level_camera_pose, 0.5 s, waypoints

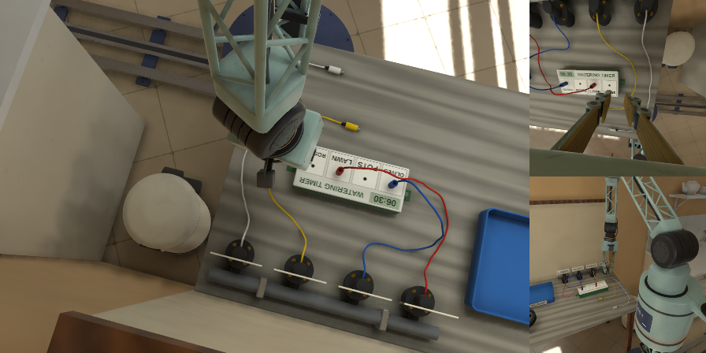R 52 867 230, 18 98 12, -92 12 38, 34. Base. Camera 1036, 0 98 20, 100 0 0
R513717307518598512408512538034 B500500500

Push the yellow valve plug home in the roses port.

R520728319552584511444525579034
